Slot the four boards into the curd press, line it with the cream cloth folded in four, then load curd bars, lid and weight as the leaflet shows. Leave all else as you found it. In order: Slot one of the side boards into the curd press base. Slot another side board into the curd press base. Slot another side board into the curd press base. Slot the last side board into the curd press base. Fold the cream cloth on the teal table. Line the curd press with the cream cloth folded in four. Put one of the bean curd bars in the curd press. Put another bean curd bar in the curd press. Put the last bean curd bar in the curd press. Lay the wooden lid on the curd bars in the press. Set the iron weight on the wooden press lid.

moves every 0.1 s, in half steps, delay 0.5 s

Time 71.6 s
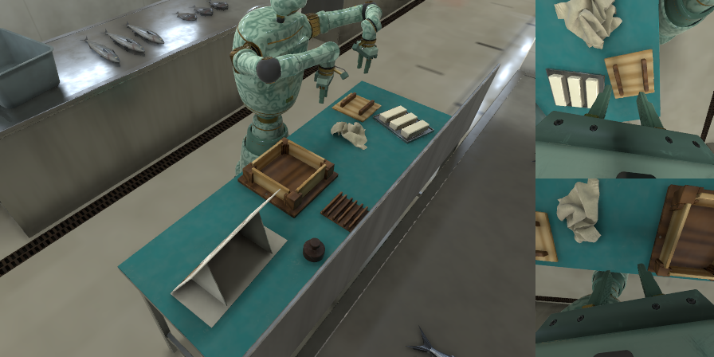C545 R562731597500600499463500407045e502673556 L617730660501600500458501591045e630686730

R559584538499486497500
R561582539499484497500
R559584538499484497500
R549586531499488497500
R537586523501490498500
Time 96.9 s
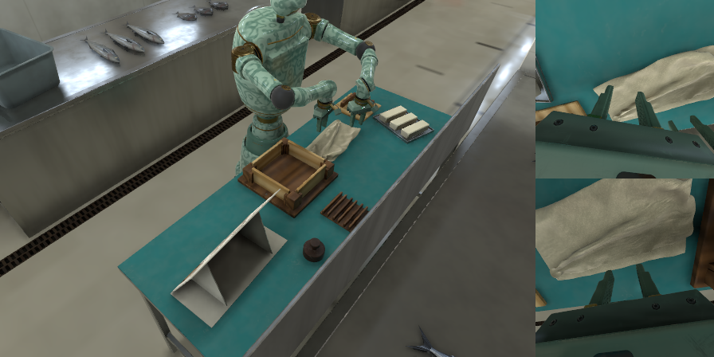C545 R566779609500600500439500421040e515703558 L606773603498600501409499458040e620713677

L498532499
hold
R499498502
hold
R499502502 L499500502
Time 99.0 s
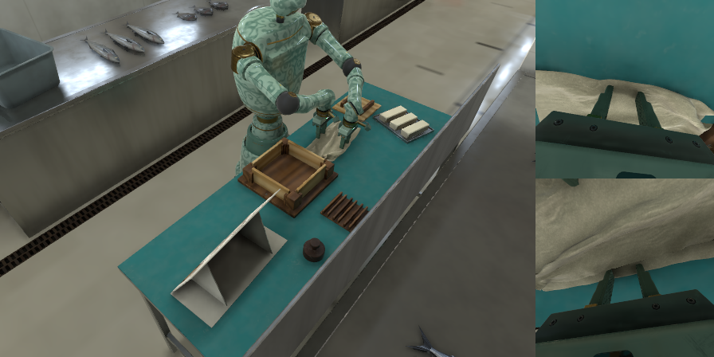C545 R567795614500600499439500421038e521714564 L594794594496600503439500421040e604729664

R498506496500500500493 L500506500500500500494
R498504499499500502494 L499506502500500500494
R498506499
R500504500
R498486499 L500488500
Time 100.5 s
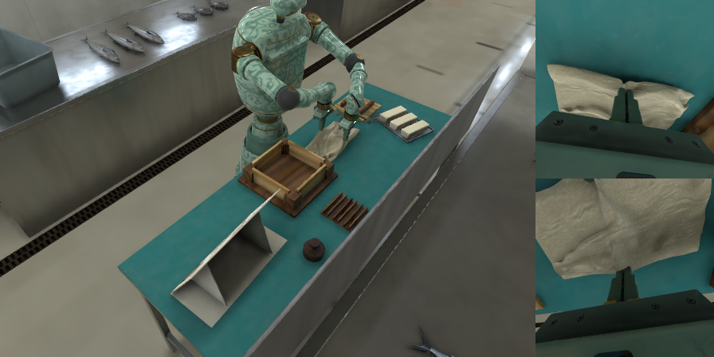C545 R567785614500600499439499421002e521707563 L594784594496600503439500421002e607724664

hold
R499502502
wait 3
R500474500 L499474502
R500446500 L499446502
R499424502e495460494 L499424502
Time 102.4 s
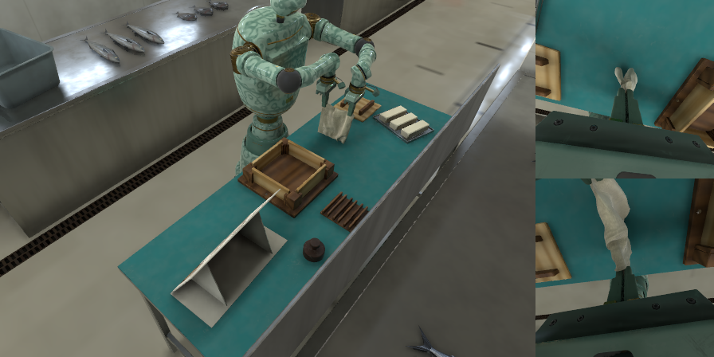C545 R568751619502600498442500418002e522686564 L596751600496600502443499418002e617704669

R514434558499484494500e522466546 L523434576502484501500
R512434557499484494500 L523436573502484501500e515472563
R511444548498486496500 L519446564502486501500
R508458537499488497500 L515458549502488501500
R505478521 L509476526
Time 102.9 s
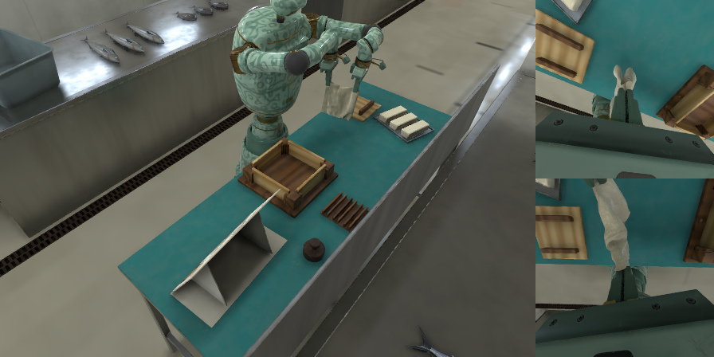C545 R572732634506600497456499410002e529673575 L602732620494600501456498410002e627695687

R501492506
hold
hold
hold
B502495493
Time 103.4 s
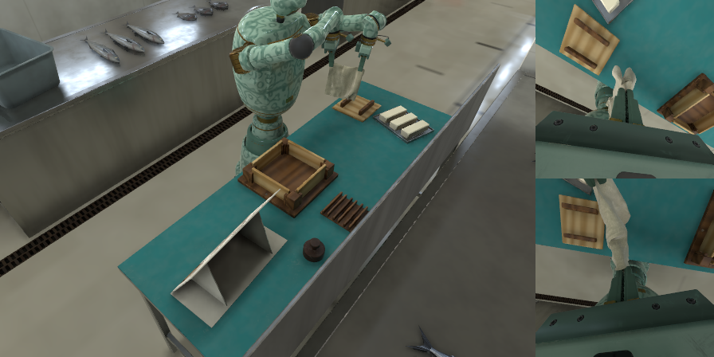C545 R575716647510599496469499405002e533664587 L608716638493600500469498405002e630688703

B507486479
R497500493 B512476462
B515467448
B517460439
B519456433
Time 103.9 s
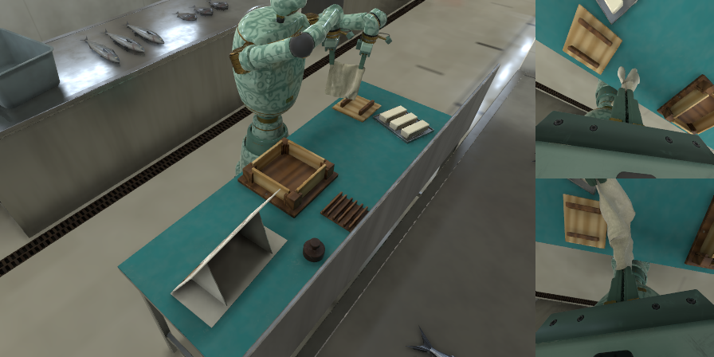C545 R576715648510599497470500405002e533663588 L608716639493600500470498405002e630687704

B519455432
B519457435
B517462442
B514469452
R501498506497500501500 B510478466
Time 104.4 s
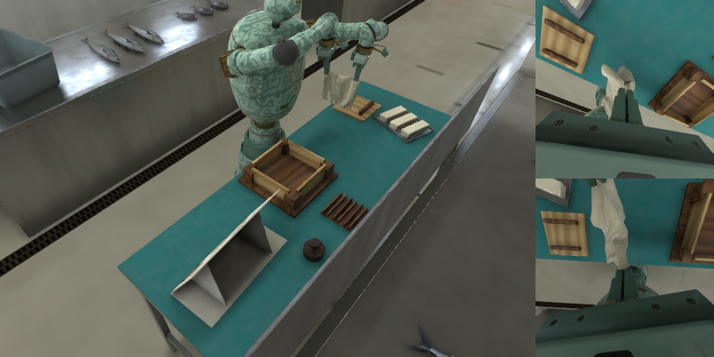C545 R565716622509599495456500410002e514663569 L596716608493600502456498410002e627687669

B505489482
hold
hold
hold
hold
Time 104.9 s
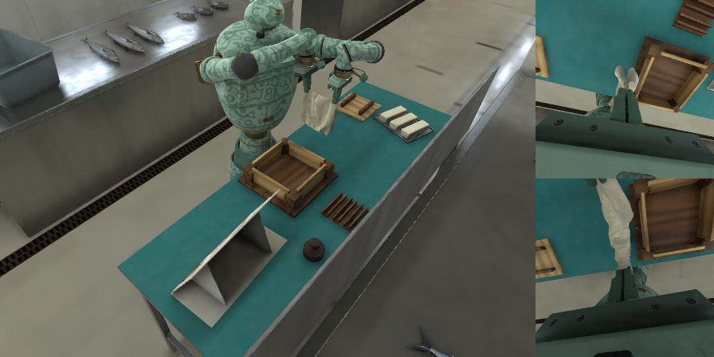C545 R541716586508599494436500423002e479664547 L567716565494600504436499423002e612687618

hold
hold
hold
hold
hold
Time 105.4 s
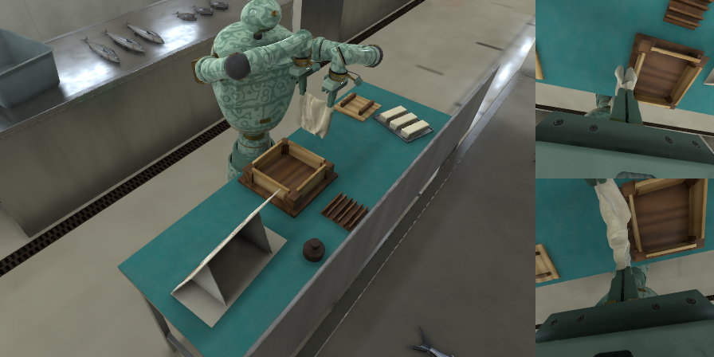C545 R538715583508599492434499425002e474663545 L564716562493600503434498425002e610687612

hold
R500508500e499500502 L500508500e502502501
R500524500e497506501 L500524500e504512501
R501538498e499516497 L501540498e508524498
R501548498502500501500e503524495 L501548498502500501500e509532497
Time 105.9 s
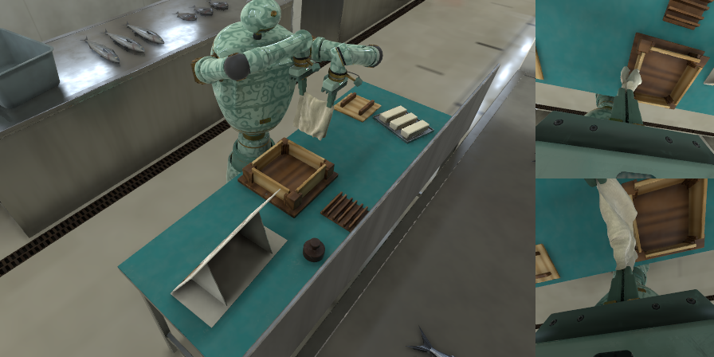C545 R537715583508599492434499425002e474663545 L563716561494600503434498425002e609687612

R500544500e503528495 L500544500e509534497
R499540502e503532492 L500542500e509536494
R499542502e506534492 L500542500e510538492
R500542500e506534492 L499540502e510538492
R500540500e507536490 L499540502e510540492
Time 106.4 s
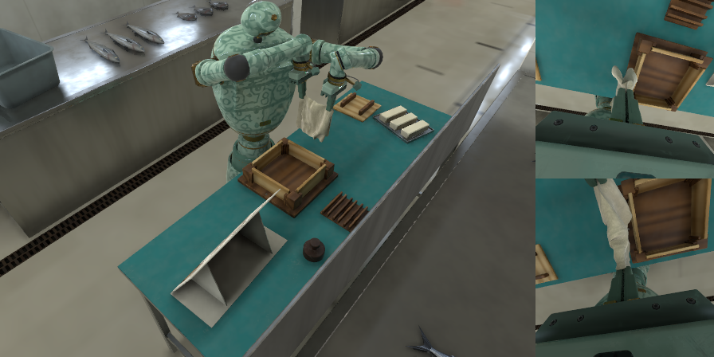C545 R537720583508599492434499425002e474665545 L563721561494600503434498425002e611690612

R499538502e507534490 L499538502e508538491
R499534502e506530492 L499534502e508534491
R499536502e506530492 L499536502e510536492
R499536502e506530492 L499536502e510534492
R498530503e505526493 L499528502e508530491
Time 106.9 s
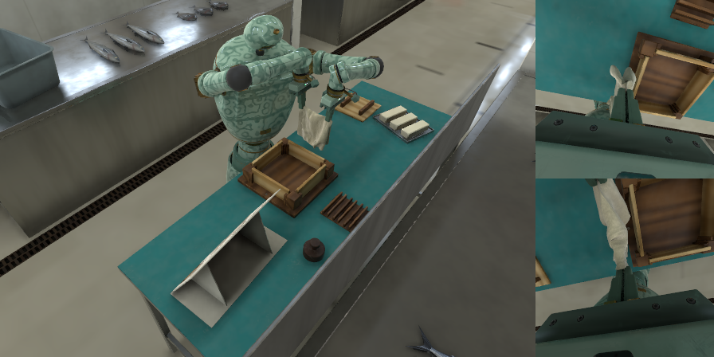C545 R538733582507599493434499425002e476674543 L564733561493600504434499425002e613700611

R497516505e502518497 L498516503498500499500e506520495
R498504503498500499500e499504502 L497502505
hold
hold
L500502500
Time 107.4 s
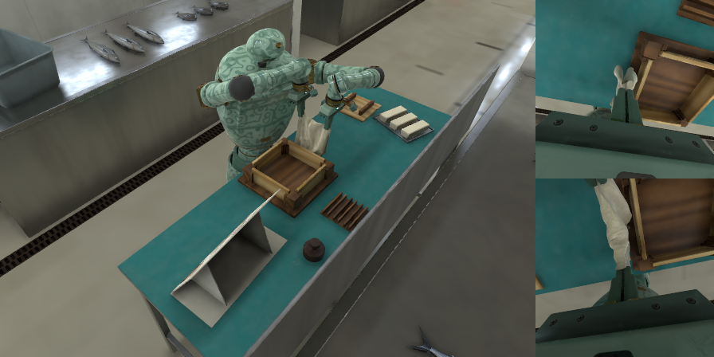C545 R537743582507599493434499425002e477682541 L564744561493600504434498425002e616710609

hold
hold
hold
hold
hold
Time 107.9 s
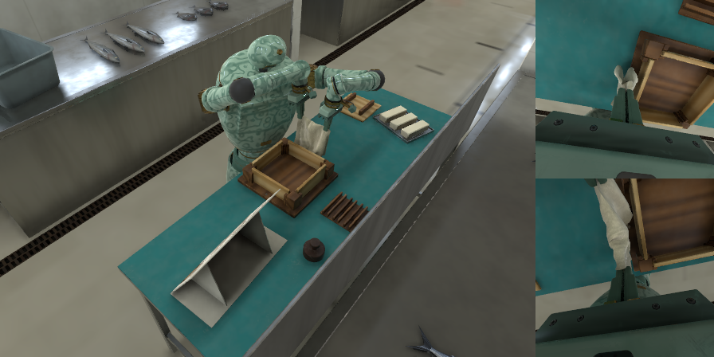C545 R537745583508599492434499425002e478684541 L563745561494600503434498425002e617712608

hold
hold
hold
hold
hold
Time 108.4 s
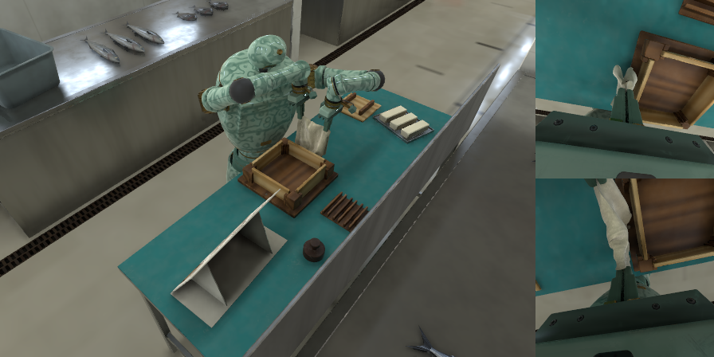C545 R537746583508599492434499425002e478684541 L563746561494600503434498425002e617713608

hold
hold
hold
hold
hold
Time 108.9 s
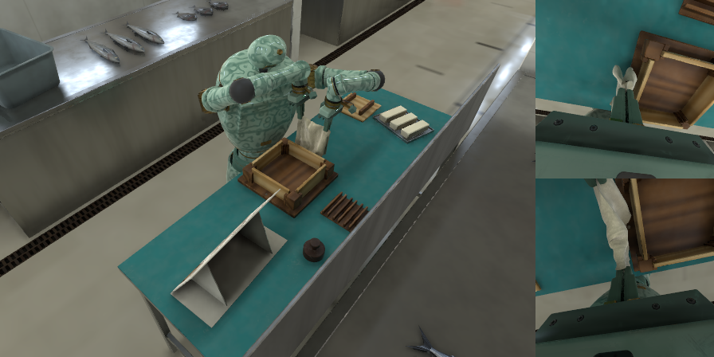C545 R537746583508599492434499425002e478684541 L563746561494600503434498425002e617713608

hold
hold
hold
hold
hold
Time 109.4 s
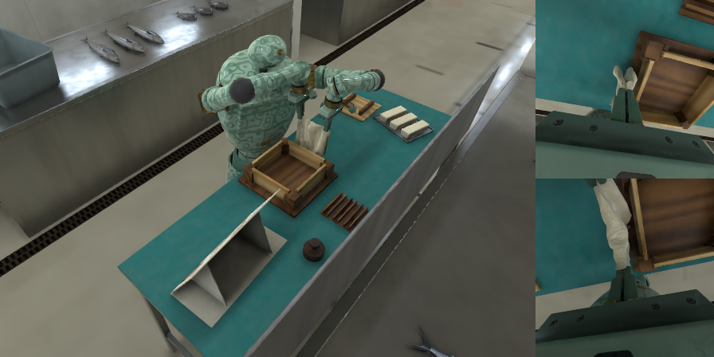C545 R537746583508599492434499425002e478684541 L563746561494600503434498425002e617713608

hold
R485506483501500498500 L484506482501500498500
R470514463 L469514460502500497500
R458520447504500498500 L457520446504500498500
R457522446504500498500 L456520444502500497500
R457524446504500498500 L456520444502500497500
R457524446504500498500 L455522445502500497500
R458528447 L457526446502500497500
R462530452503500499500 L461530451
R466532457 L464532456501500498500
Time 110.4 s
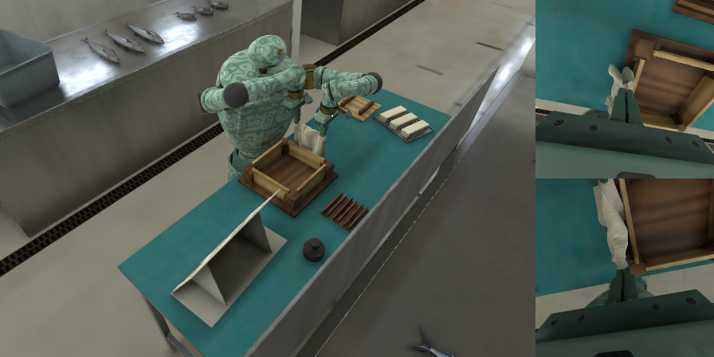C545 R532748576509599494434501425002e471687534 L558749554495600506434501425002e612713599

R468532461501500498500 L468532461
R469534464501500498500 L469532464
R469536467 L469536467501500498500
R471536468501500498500 L471536468
R469536467 L471536468
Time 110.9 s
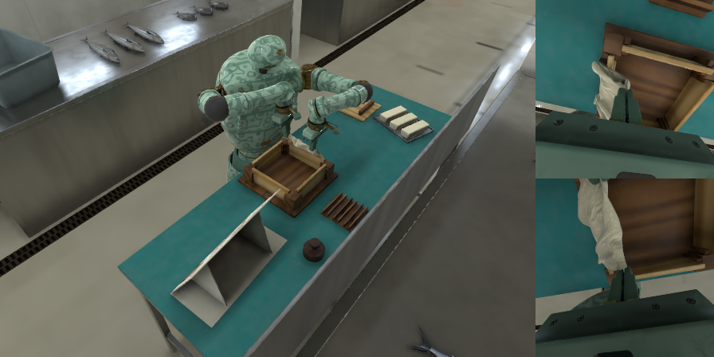C545 R522755563511599497434505425002e454694524 L547755540498600509434505425002e599714585

R469536467 L469536467
R471536468501502498500 L471538468501500498500
R473536472 L474536470
R476534474 L475534473
R480534476500500500500 L479534478
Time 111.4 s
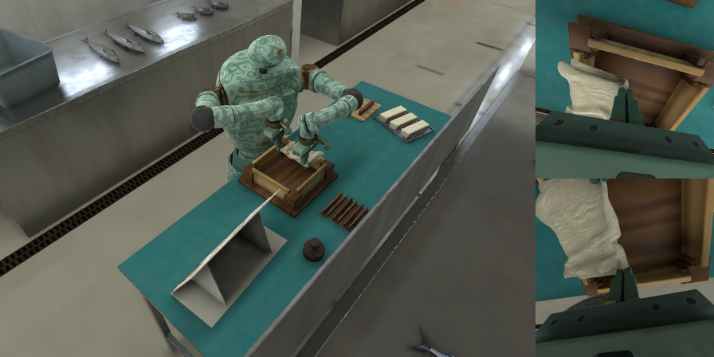C545 R512766552512599499435508425002e442701519 L538765529499599510434508425002e588718576

R480532476 L480532479
R479532478501500498500 L480532476501500498500
R480532479 L481532478
R480532479 L480532479
R484530482 L484530482
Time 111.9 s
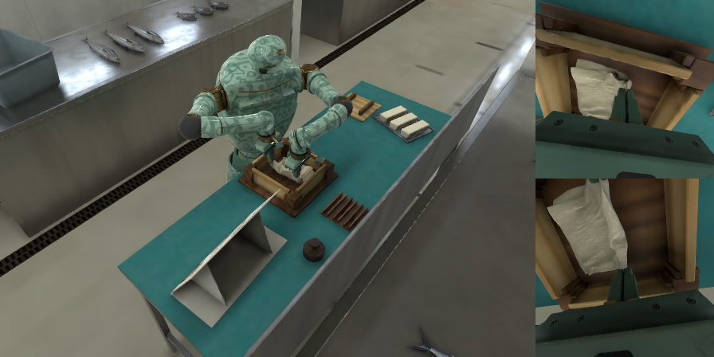C545 R505776543514599500434509425002e431708517 L530776521500599512435509425002e577724570

R490518490500500500500 L491518489
L495504497
hold
R500498500
R498498499500500500522 L500500500500500500522
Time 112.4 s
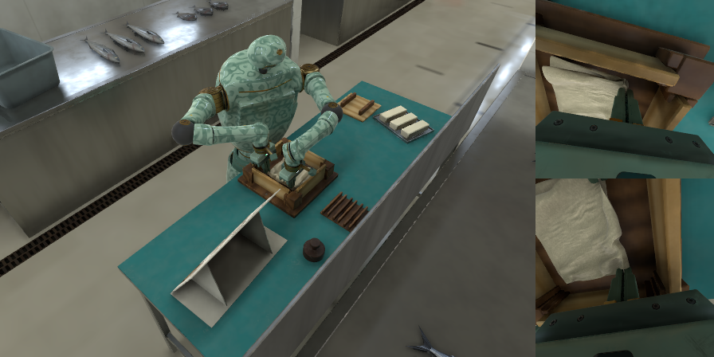C545 R500784537514599501435510425002e424714517 L526784515501599512435510425002e567729567

hold
R500498500
L499498502
R500496500
R498496499 L497496501
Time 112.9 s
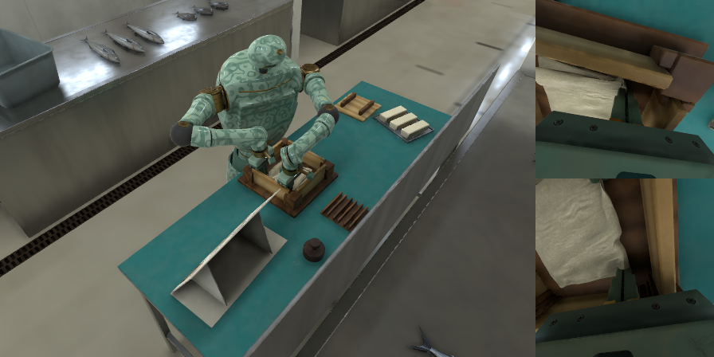C545 R498788536514599501435510425002e422715517 L524787513501599512435510425002e564730566

R498496499 L498496499
R497492498 L497490498
R495482494497500501500 L495482497497502501500
R493460493495500504500 L492460494495502504500
R493438495493500507500 L493438493494500505500
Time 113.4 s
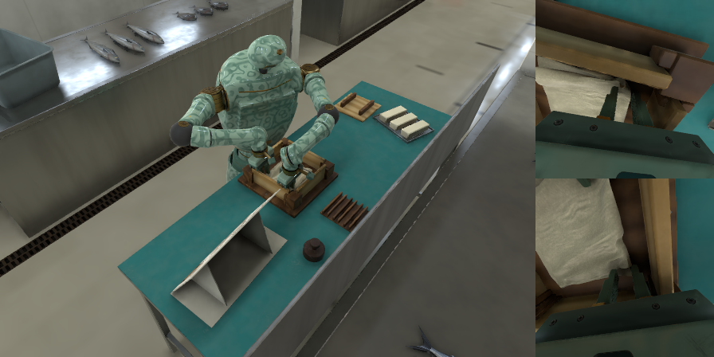C545 R498787535514599501435510425024e422715517 L524787513501599512435510425024e564730566

R497418501493500507500 L498418499493500507500
R501408506494500505500 L502408504493500507500
R504418508494500505500 L504416508494500505500
R504436505495500504500 L503436507496500502500
R502466501 L501466503
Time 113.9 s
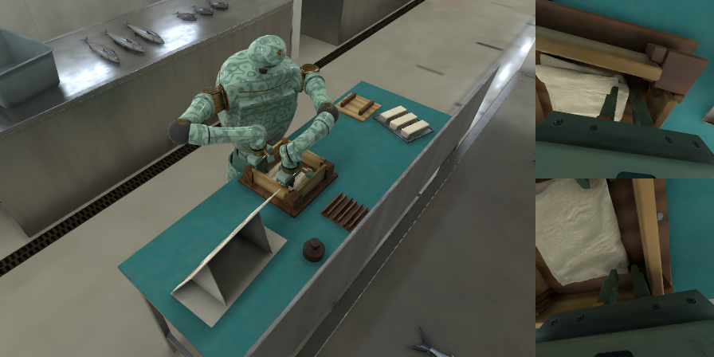C545 R497783534513599500435508425024e421712518 L522783512500599510434508425024e563727566

R499490502 L500488500
hold
hold
R500498500
R500498500
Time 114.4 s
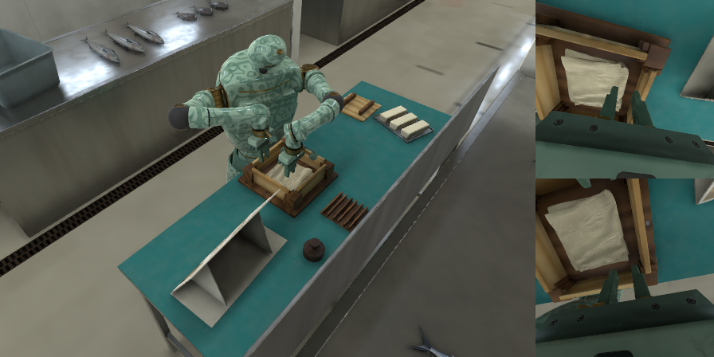C545 R497762534508599493434501424024e422699522 L523762512495600505434500425024e567716568

R486496495500510500536 L511500512500496500536
R460492487502526501500 L534502535500492500500e559514516
R433488478503542502500 L557502556500486500500
R411486471504556501500 L571502570500482500500
R399484467506564502500 L578502580500480500500
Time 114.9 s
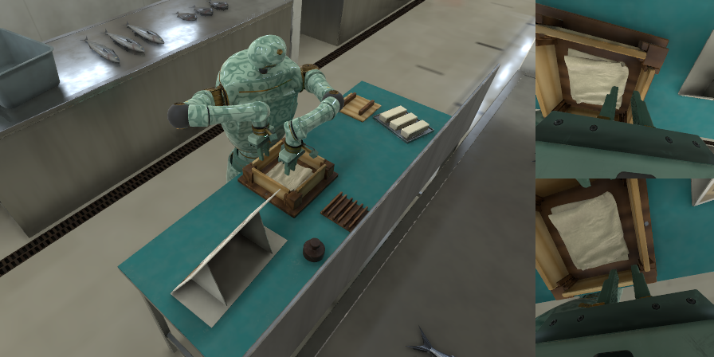C545 R497761534508599493434501425024e422699522 L523760512495600505434500425024e567715568

R396482468505566503500 L580502581501480498500
R396482468505566503500 L580502581501480498500
R394482467505566503500 L582502582501480498500
R394482467505566503500 L580502581501480498500
R394482467505566503500 L580502581503480499500
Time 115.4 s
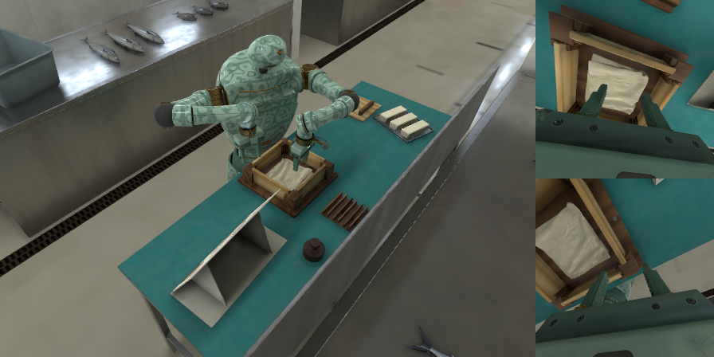C545 R481758528506600494412502452060e409701526 L536761525495600503443499418060e584718574

R405484469505560503500 L580502581503478499500
R420486475505550503500 L581502580501478498500
R446490483503536502500 L583502581501480498500
R476496493 L582502582503480499500
L580502581503480499500
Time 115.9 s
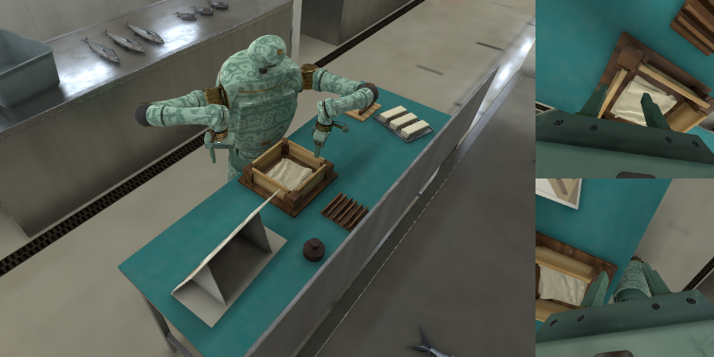C545 R453753519501600497401502512060e385709539 L558762546495600501459499409060e609721593

L581502580501480498500
L581502580501480498500
L578502580501480498500
L581502580501478498500
L581502580501478498500
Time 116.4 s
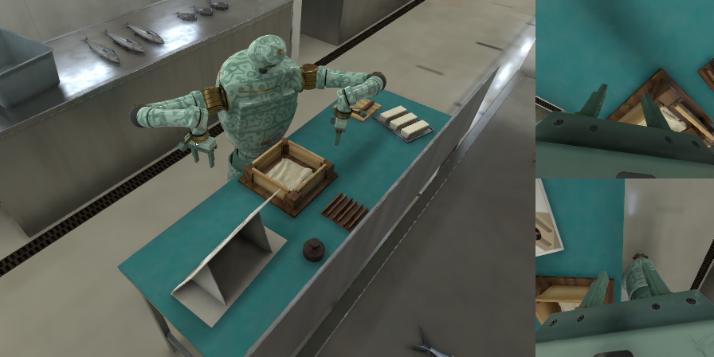C545 R439751514500600500410500543060e377716546 L580762567495600500478499402060e624724621

L581502580501480498500
L580502579501480498500
L581502580499480497500
L581502580499480497500
L581502580501478498500
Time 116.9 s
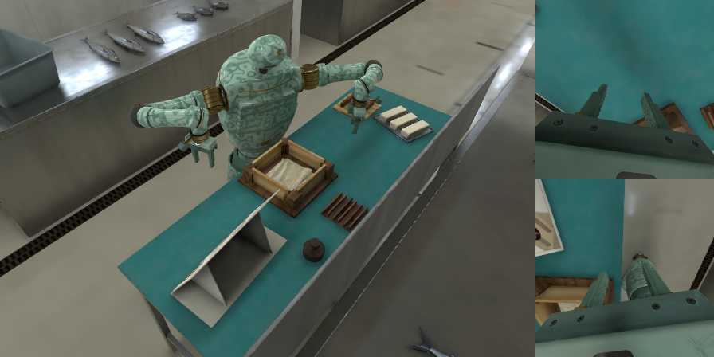C545 R439751514500600500410500543060e377716546 L602763589496600500497499400060e626725653

L584502579501478498500
L584502579501480498500e468506551
L583502581499480497500
L582504578499480497500
L583502581499480497500
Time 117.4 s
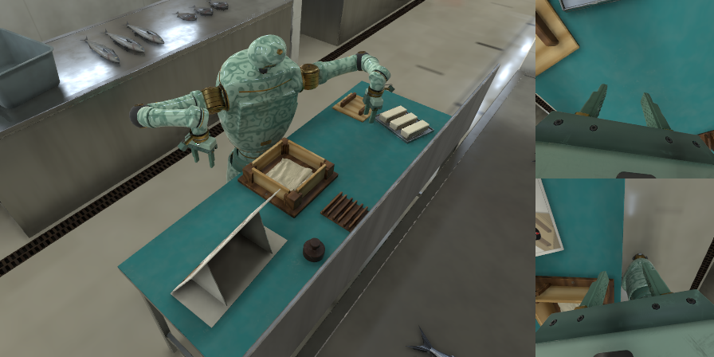C545 R439751514500600500410500543060e377716546 L623764610498600499516499401060e618727679

L583502581501478498500e486496517
L584502579501478498500e490498510
L579514573499480497500e498500503
L565530564499484497500e498506503
L544546545501490498500e499512502
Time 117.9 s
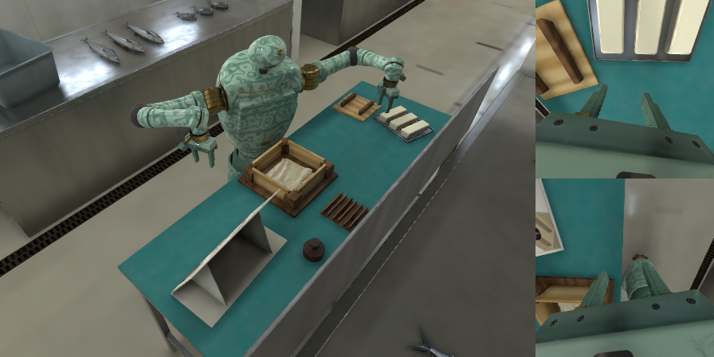C545 R439751514500600500410500543060e377717546 L645765631499600498534499406060e610727692

L521556522501496498500
L507546505
L500522500
hold
hold
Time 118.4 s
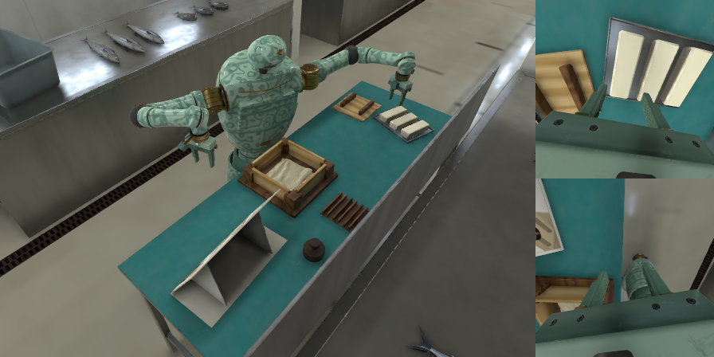C545 R439751514500600500410500543060e377716546 L665770650499600498550498413060e608727694

hold
L501516503
L502532504
L505540503501500498500
L505542503
L503542502
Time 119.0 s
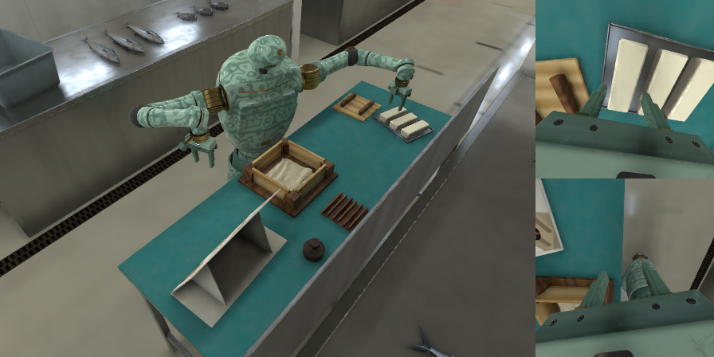C545 R439751514500600500410500543060e377716546 L666777651500600498551498414060e607730695

L502536504
L501520503
hold
L500500500
hold
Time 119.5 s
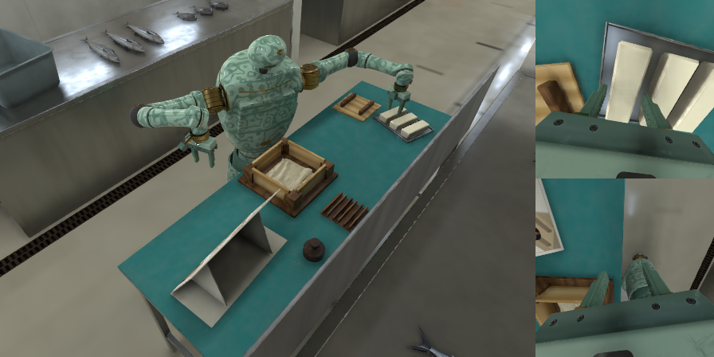C545 R439751514500600500410500543060e377716546 L667786652501600499551499414060e607731695

L500500500500500500497
hold
L500498500500500500497
hold
L499498502500500500497
hold
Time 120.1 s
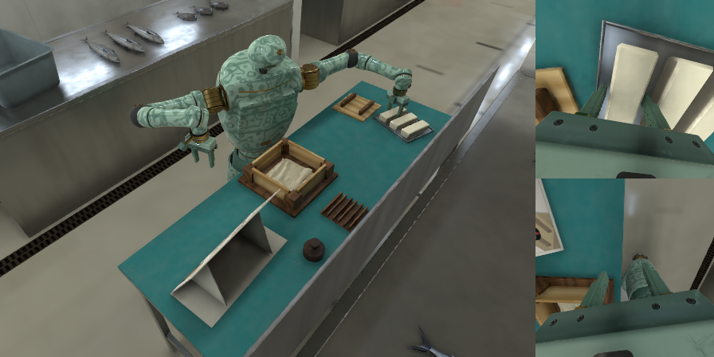C545 R439751514500600500410500543060e377716546 L667791652501600499551499414060e607732695

L499500502500500500497
L500500500
L500500500500500500497e501510498
Le500506500
L500496500500500500497
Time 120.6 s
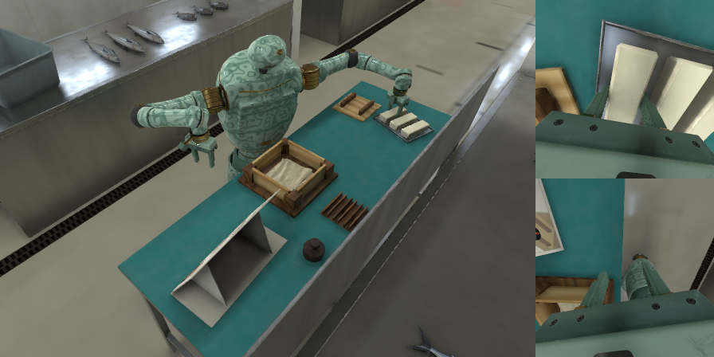C545 R439751514500600500410500543060e377716546 L668791652501600499551499414052e608732695

L500472500500500500497
L500442500500500500497
L498418499
L495404497501502498497e502480497
L485404487e503482495
